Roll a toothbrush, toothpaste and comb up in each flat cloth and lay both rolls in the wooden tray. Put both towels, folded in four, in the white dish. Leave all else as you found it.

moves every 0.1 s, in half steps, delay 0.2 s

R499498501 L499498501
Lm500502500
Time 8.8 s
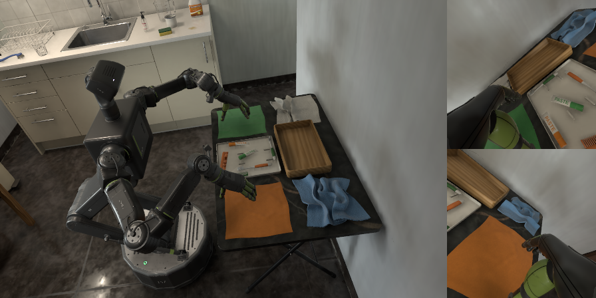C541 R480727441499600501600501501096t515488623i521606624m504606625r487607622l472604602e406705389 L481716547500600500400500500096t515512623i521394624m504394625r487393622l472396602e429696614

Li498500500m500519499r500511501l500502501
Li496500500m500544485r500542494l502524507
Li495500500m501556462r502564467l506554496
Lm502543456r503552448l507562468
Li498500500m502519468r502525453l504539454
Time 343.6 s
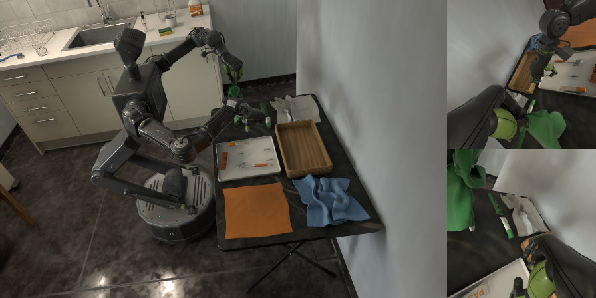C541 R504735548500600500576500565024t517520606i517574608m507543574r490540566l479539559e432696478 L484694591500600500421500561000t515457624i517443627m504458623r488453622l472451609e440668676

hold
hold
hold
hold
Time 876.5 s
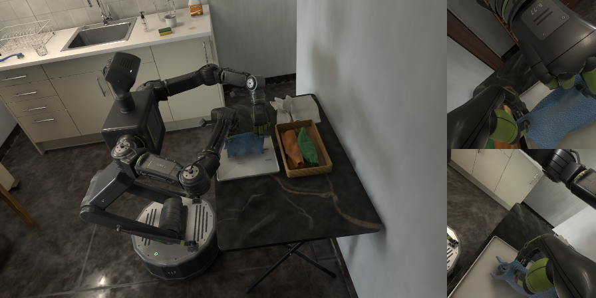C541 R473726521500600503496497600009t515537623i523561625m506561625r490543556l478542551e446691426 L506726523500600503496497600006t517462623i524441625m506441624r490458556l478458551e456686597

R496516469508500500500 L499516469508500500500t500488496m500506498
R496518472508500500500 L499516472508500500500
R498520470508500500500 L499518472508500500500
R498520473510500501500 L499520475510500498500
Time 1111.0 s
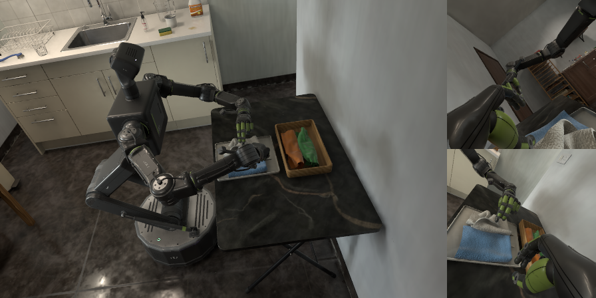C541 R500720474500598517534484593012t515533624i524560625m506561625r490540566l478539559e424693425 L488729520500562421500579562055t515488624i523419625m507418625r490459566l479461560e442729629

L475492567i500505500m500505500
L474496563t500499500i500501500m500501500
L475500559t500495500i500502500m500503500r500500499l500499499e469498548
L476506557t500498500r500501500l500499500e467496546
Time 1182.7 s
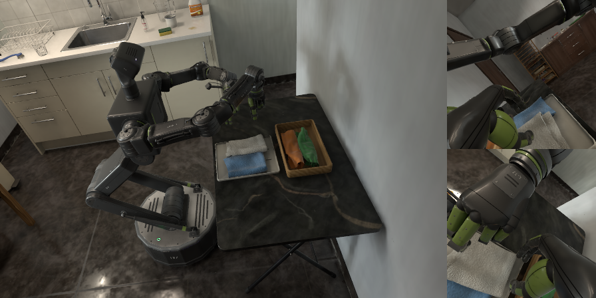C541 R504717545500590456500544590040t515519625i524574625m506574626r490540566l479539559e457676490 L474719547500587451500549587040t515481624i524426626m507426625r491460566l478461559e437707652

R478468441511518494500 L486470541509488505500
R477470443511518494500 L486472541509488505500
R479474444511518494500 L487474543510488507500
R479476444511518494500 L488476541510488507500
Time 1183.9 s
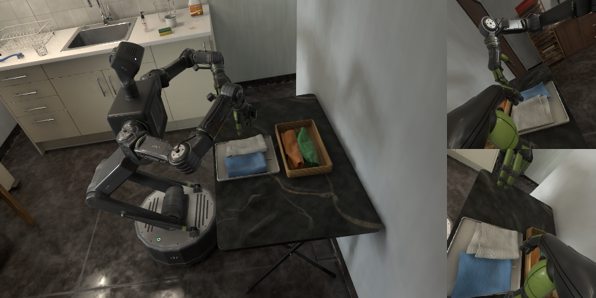C541 R490705508499598478541520589096t515492623i524603625m506603625r490540566l479539559e439677440 L467707572501595469468530590096t515509624i524396625m507397625r491460566l478461559e420692668

R472494430506522497500t500498500e442506445 L489488526510482501500
R471494429506522497500e435502447 L488490524510482501500
R470494427507522498500e433508451 L488490524510484504500i500497499
R470494427507522498500 L488490524510484504500e485484508
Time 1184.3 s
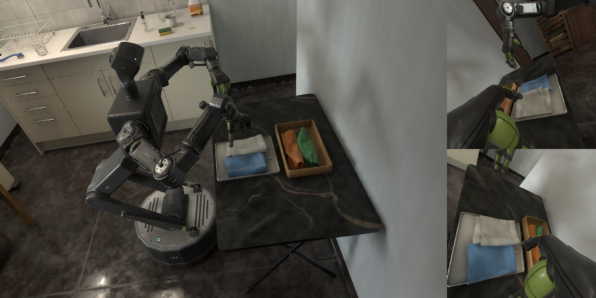C541 R485704493498599483556515581096t515487623i524606624m506607626r490540566l479539559e426679428 L464706578503597476456523587096t515512623i524398626m507394625r491460566l478461559e416689671

R468496426507524498500 L488492524510482504500e480482509
R468496423506524497500 L488492522511482502500
R467498422506522497500 L488494522511482502500
R468494423507522498500 L489492520509484503500
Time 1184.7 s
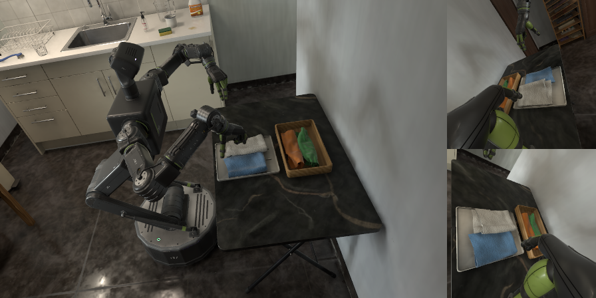C541 R478704477498599489570509571096t515487623i524606624m506607626r490540566l479539559e410682418 L462704584503599484444515582096t515512623i524396625m507393625r491460566l478461559e412686673

R467498422507522498500 L488494519510484504500
R465498420506522497500 L489494517510482504500
R465498418504522498500 L491496516510482504500
R465496415506522500500 L491496516511482502500
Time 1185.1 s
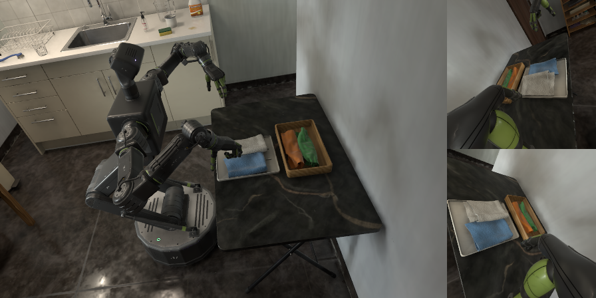C541 R471703460499600495581504558096t515487623i524606624m506607626r490540566l479539559e393686413 L460703588502600492433507574096t515512623i524395625m507393625r491460566l478461559e411684673

R463496413507522498500 L490498513511484502500
R465498420506522497500 L490498510509484503500
R479500453504514498500
R492498485 L499498504
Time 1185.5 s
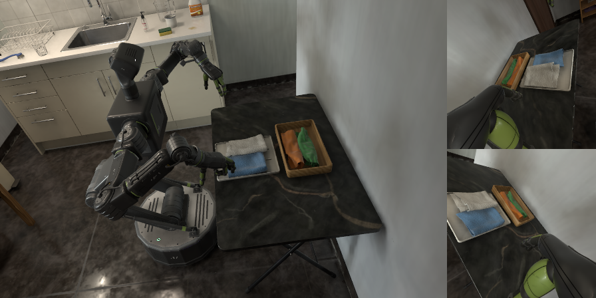C541 R463703441500600500590500544096t515487623i524606624m506607626r490540566l479539559e378689412 L458703591500600499424501565096t515512623i524395625m507393625r491460566l478461559e411682673

L502500504501500501500
R503498503
hold
hold
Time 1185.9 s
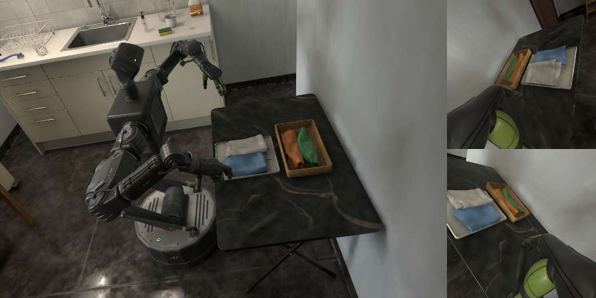C541 R462703439500600501591500542096t515487623i524606624m506607626r490540566l479539559e376689412 L457703591500600500423500564096t515512623i524395625m507393625r491460566l478461559e411682673

hold
L501500501
R503498503
hold
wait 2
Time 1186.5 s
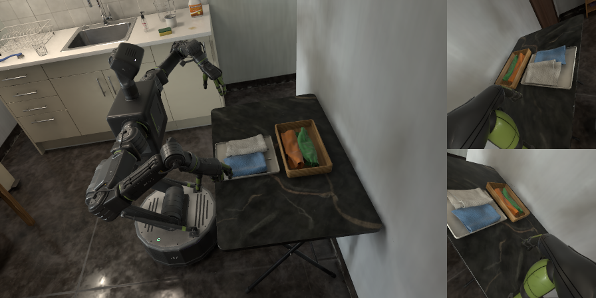C541 R463703439500600501591500542096t515487623i524606624m506607626r490540566l479539559e377689412 L457703591500600500423500564096t515512623i524395625m507393625r491460566l478461559e411682673

hold
hold
hold
hold
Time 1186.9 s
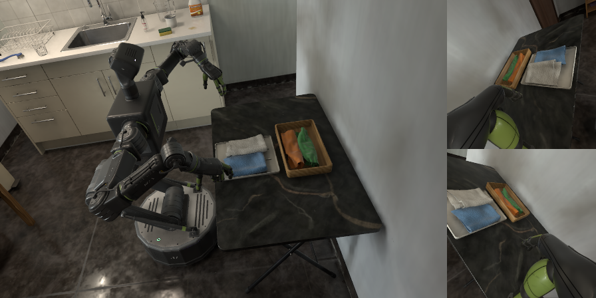C541 R463703439500600501591500542096t515487623i524606624m506607626r490540566l479539559e377689412 L457703591500600500423500564096t515512623i524395625m507393625r491460566l478461559e411682673

hold
hold
hold
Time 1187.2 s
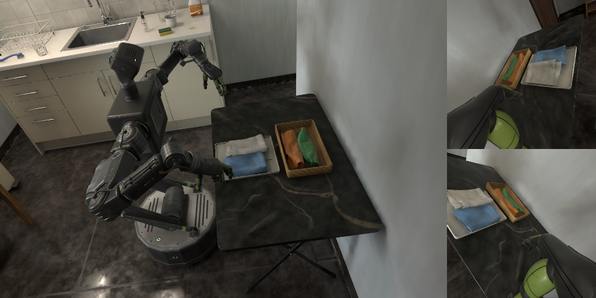C541 R463703439500600501591500542096t515487623i524606624m506607626r490540566l479539559e377689412 L457703591500600500423500564096t515512623i524395625m507393625r491460566l478461559e411682673

hold
hold
hold
hold
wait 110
done
